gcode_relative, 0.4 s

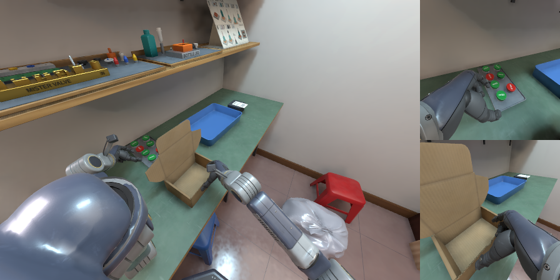R 405 249 116, -18 59 -78, 93 36 6, 72, tips 15 -12 123, 15 105 124, 7 43 75, -10 40 66, -22 39 60. L 313 585 140, 65 -15 -74, -23 -97 0, 41, tips 15 -8 125, 15 -85 125, 6 -44 74, -10 -40 66, -21 -39 60. Base. Head 31 40. Camera 105 46 626, 65 40 -65, 52 -85 0

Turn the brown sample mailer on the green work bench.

T1 G91 G1 X-1.6 Y0.8 Z-34.4 A0.0 B0.1 C0.5 S71.9
T2 G91 G1 X0.0 Y0.0 Z0.0 A0.0 B0.0 C0.0 S40.6
